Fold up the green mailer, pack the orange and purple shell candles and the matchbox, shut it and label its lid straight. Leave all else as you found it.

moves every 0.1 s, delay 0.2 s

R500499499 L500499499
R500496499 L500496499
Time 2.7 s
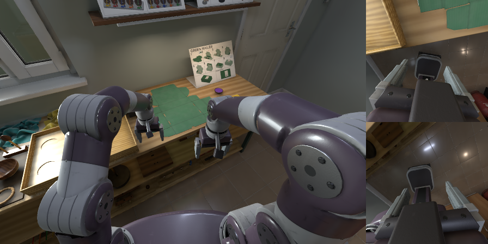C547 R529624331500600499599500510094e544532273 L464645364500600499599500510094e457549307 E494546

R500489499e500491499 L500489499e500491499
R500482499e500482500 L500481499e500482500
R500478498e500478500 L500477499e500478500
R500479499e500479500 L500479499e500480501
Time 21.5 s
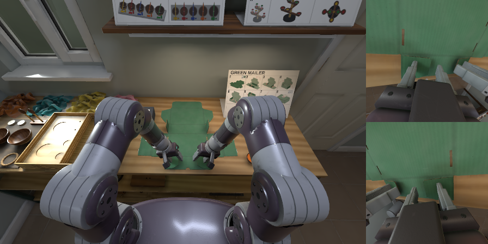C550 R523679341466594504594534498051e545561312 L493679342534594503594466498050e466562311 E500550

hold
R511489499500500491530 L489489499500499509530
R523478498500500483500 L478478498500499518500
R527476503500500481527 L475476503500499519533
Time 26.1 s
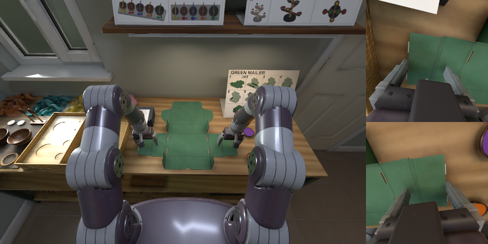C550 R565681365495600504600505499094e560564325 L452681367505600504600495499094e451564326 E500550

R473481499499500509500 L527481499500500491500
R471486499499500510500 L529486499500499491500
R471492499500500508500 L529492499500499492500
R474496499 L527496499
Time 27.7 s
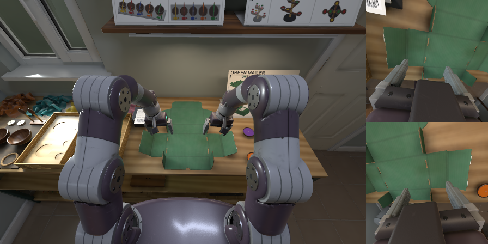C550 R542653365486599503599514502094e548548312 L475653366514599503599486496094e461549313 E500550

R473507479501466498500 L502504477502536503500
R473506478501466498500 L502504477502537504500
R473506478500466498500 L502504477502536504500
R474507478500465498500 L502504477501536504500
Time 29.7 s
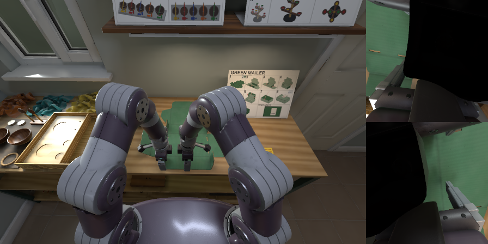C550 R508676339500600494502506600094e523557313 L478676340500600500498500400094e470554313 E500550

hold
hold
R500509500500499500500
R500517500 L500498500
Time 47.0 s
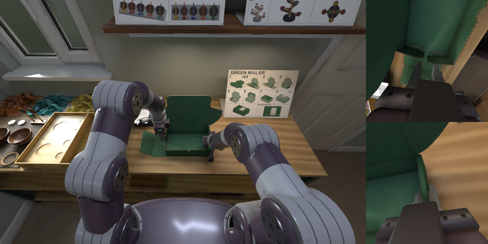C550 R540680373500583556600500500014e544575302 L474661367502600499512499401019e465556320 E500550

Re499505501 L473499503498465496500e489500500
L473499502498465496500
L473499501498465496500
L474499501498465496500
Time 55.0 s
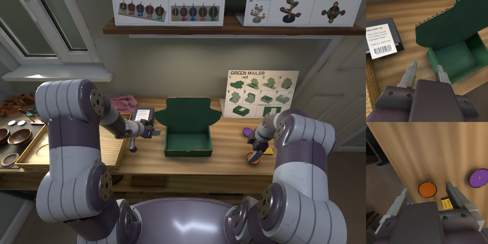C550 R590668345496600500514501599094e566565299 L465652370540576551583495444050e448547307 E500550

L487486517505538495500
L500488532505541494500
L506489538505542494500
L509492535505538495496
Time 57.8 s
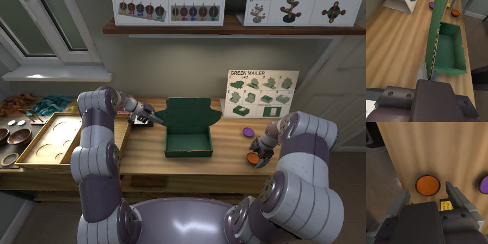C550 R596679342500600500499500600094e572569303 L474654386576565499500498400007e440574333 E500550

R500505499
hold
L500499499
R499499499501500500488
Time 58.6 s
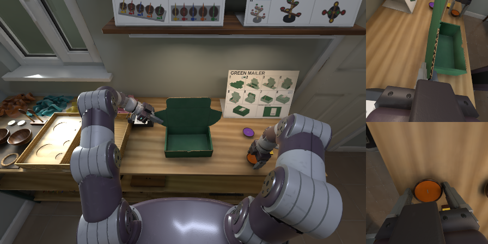C550 R595684342500600501499499600082e573572305 L474654386576565499500498400007e440574333 E500550

hold
R500499499500500500500
hold
hold
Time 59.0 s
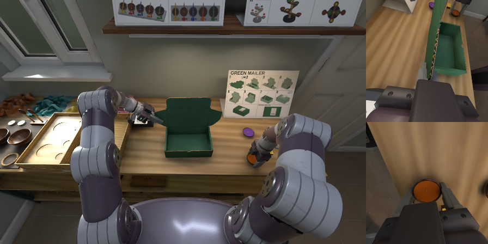C550 R596684342500600501498499600067e573572305 L474654386576565499500498400007e440574333 E500550

hold
R499485499
R496471500
R485465508
R471465517
R458473521
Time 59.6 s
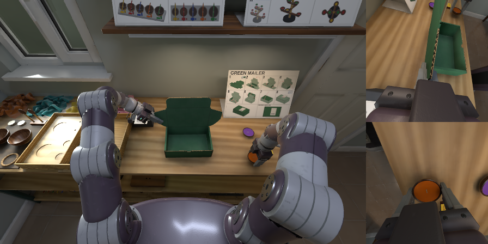C550 R595678342500600501499499600067e571568303 L474654386576565498500498400007e440574333 E500550

R451481522
R448485521
R447486520
R447486520
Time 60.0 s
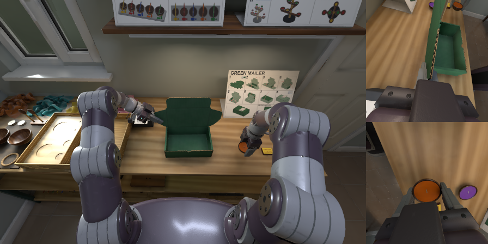C550 R579667351501600501499499600067e562561303 L474654386576565498500498400007e440574333 E500550

R447486520
R446488518500500502500
R445491514
R443495508500500501500
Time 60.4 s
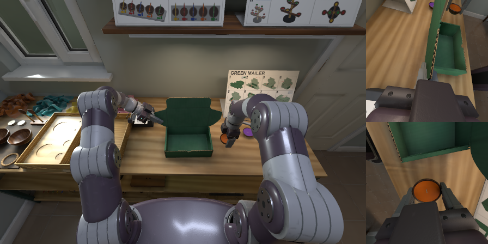C550 R556661361501600500499500600067e552560306 L474654386576565499500498400007e440574333 E500550

R442498503
R442499501e473502509 Le500502501
R442499501e473502510 Le500503501
R442500501e472506509 Le500503500
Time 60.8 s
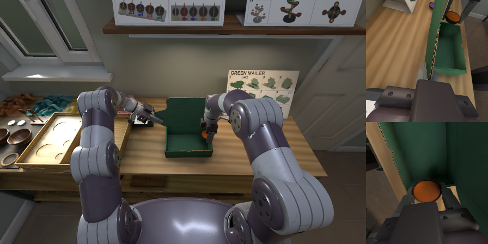C550 R535659365501600500499500600067e541561309 L474654386576565499500498400007e440574333 E500550

R442501501e471508510 Le500504500
R442503501500500502500e470510510 Le499500504
R446508501
R467523500 Le499499505
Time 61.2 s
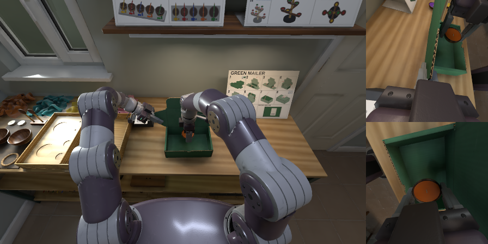C550 R507659366501600500499500600067e528563313 L474654386576565499500498400007e440575333 E500550

R489537499
R499541499
R501537499
R501528499
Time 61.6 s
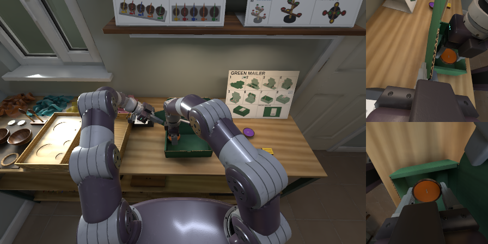C550 R492669367501600499499501600067e519571317 L474654386576565499500498400007e441574333 E500550

R501519499
R501511499
R501506499
hold
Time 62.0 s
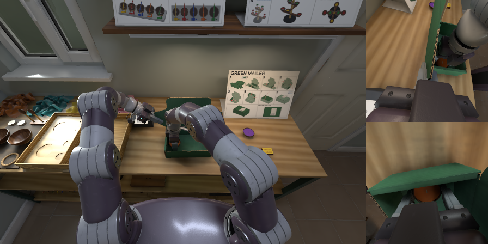C550 R492682367500600500499500600067e517579321 L474654386576565499500498400007e440574333 E500550

R501501499500500500512
hold
hold
hold
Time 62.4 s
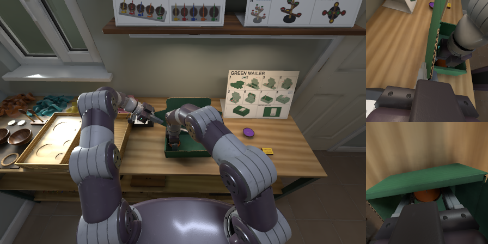C550 R492684367500600500499500600079e517580321 L474654386576565499500498400007e440574333 E500550

hold
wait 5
R501478499
R501456499
R501448498
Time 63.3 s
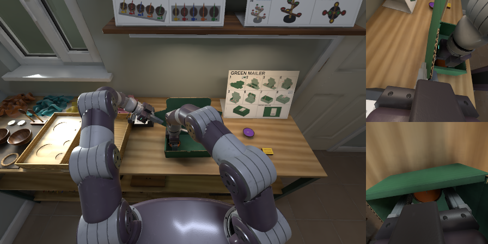C550 R492684367500600500499500600079e517580321 L474654386576565499500498400007e440574333 E500550

R506453498500499499515
R528470499500498498500
R553488498500497496500
R564496497500496495500
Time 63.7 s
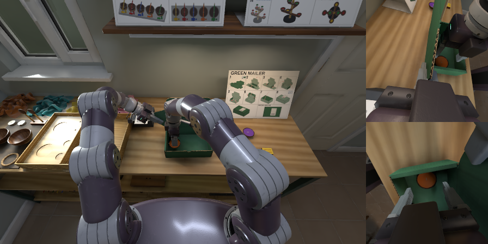C550 R493665367500600501498499600080e520568316 L474654386576565499500498400007e440574333 E500550

R565497497500496495500
R565497497500496495500
R565497496500495495500
R565497496501495495500
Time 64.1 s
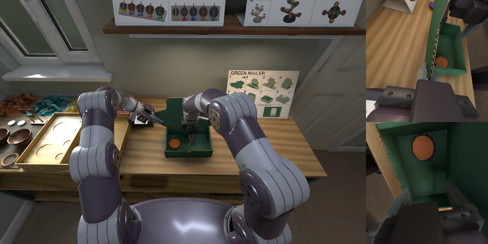C550 R518661366505600501493499600094e532561313 L474654386576565498500498400007e440575333 E500550

R565497498501496494500
R564499503501496494500
R563502509501496494500
R563503512500496494500
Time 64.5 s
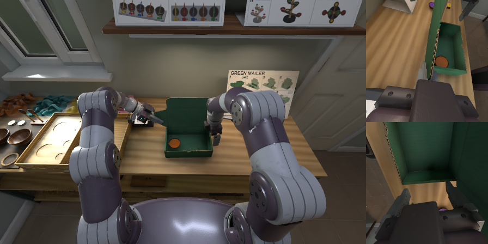C550 R545660365511599503486499599094e544557311 L474654386576565499500498400007e440575333 E500550

R563504515501496494500
R560507520501496494500
R557510526501496495500
R555514529501495495500
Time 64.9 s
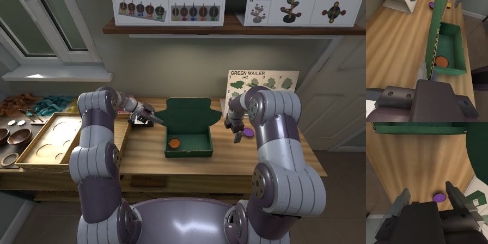C550 R572662370518598504480499598094e555560315 L474654386576565499500498400007e440575333 E500550

R550514529502496494500
R530508518502498496500
R510502505501499498500
hold
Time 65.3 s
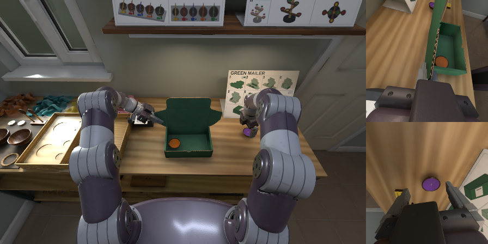C550 R596668382523597506474500596094e566571324 L474654386576565499500498400007e440574333 E500550

hold
R500499500
hold
R503508501
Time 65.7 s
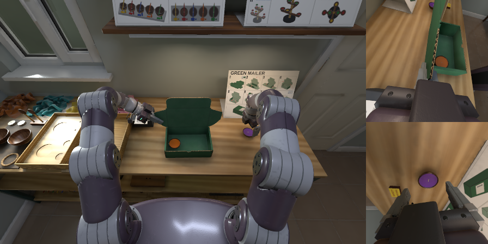C550 R598668384525597507473500596094e567573325 L474654386576565499500498400007e440574333 E500550

R508524503
R510530503
R508525502
R505518501
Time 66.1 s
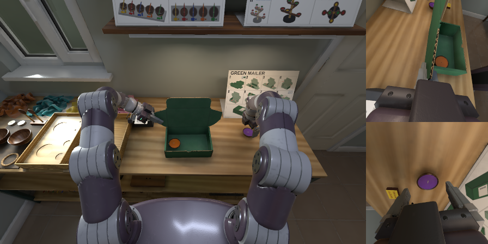C550 R600671384525597507473500596094e569577327 L474654386576565499500498400007e440574333 E500550

R503512500
R502507499
hold
hold
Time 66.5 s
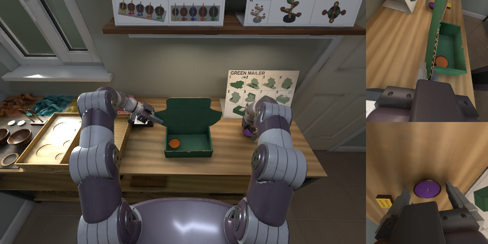C550 R602682385525597506473501596094e570584330 L474654386576565499500498400007e440574333 E500550

R499498499501500500488
hold
R500499499
hold
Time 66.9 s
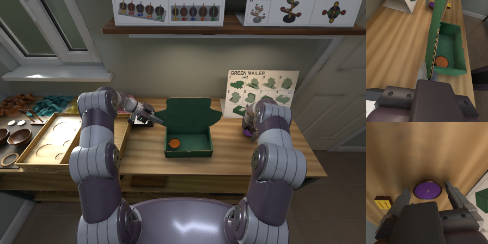C550 R603683385525597507473500596093e571584330 L474654386576565499500498400007e440574333 E500550

hold
R500499499500500500478
hold
hold
hold
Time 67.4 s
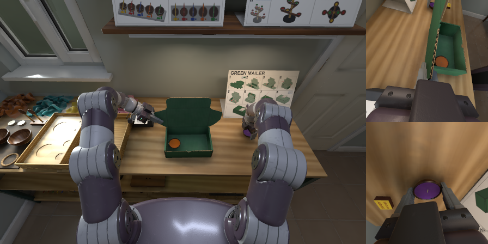C550 R603683385525597507473500596067e571584330 L474654386576565499500498400007e440574333 E500550

R499499499500500500492
hold
R500499499
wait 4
R499499499
hold
hold
hold
R496486498
R490472495500501500500
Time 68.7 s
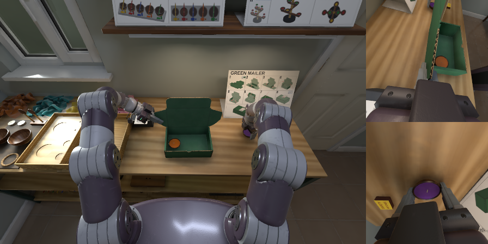C550 R603683385525597507473500596067e571584330 L474654386576565499500498400007e440574333 E500550

R477463486500503500500
R464462477499505500500
R455465472499506500500
R452472470499506501500
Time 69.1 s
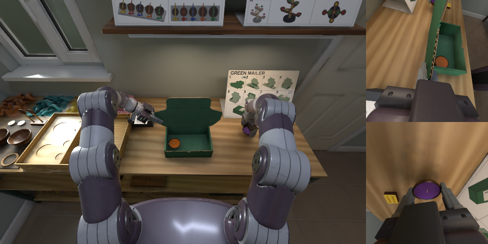C550 R598674383525596508475499597067e567575326 L474654386576565498500498400007e440574333 E500550

R448480472499506501500
R444486477499506501500
R440491481498506501500
R439495485499506501500
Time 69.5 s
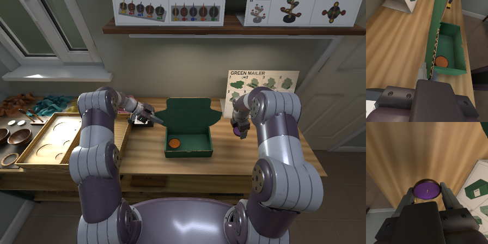C550 R577661372526596506483499599067e555561316 L474654386576565498500498400007e440575333 E500550

R438497490499506501500
R438498495499505501500
R438501501499505501500
R442507504500506502500
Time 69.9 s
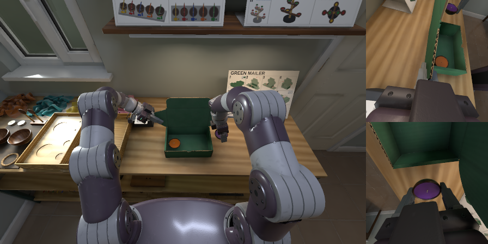C550 R551659366527596502492500600067e542558312 L474654386576565499500498400007e440575333 E500550

R464523503
R487537501
R499542500
R501538499
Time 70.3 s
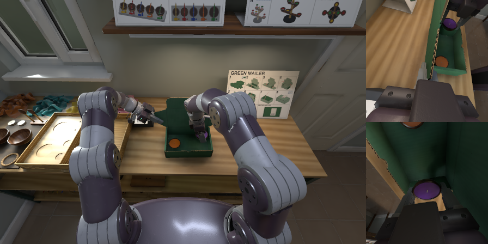C550 R529663367527596500499501600067e531564316 L474654386576565499500498400007e441574333 E500550

R501528499501500500500
R500519499
R500511499
R501506499
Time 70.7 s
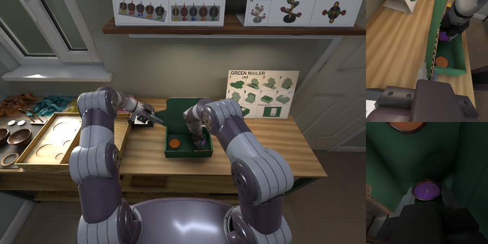C550 R528679367526596500499500600067e528574321 L474654386576565499500498400007e440574333 E500550

R501503499
R501502499500500500511
hold
hold
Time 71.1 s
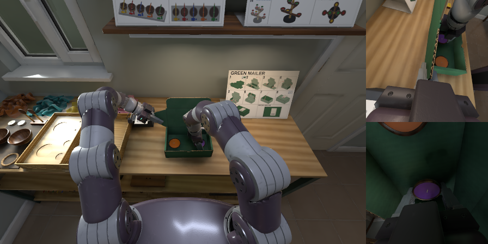C550 R528683367526596501499500600067e528576323 L474654386576565499500498400007e440574333 E500550

hold
hold
hold
R500478498
R501456499
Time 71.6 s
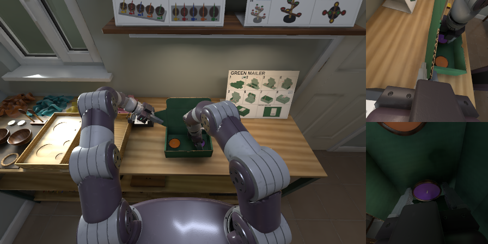C550 R528683367526596500499500600078e528576323 L474654386576565499500498400007e440574333 E500550

R501448499
R505452498499500500487
R526469496499500501500
R549487493499501503500
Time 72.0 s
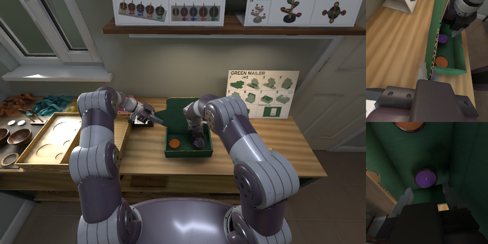C550 R528671367526597501499499600078e530566318 L474654386576565498500498400007e440574333 E500550

R560497491500501503500
R561499491500501503500
R560502491500501503500
R560505491500501502500
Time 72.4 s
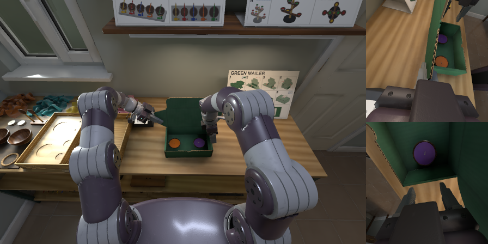C550 R545661365522597500500500600065e541558313 L474654386576565498500498400007e440575333 E500550

R560506491500501502500
R560506491500501502500
R560506491500501502500
R560506491500501502500
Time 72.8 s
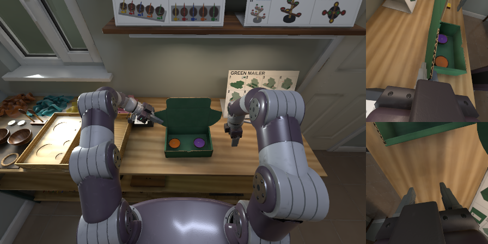C550 R571663361517599500501500600065e555557312 L474654386576565499500498400007e440575333 E500550

R561506491500500502500
R561506491501500502500
R560507491501501502500
R556506491500501502500
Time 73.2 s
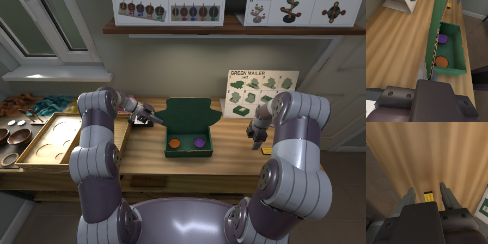C550 R597666357512599499502501600065e570560312 L474654386576565499500498400007e440575333 E500550

R535503494
R512500497
hold
hold
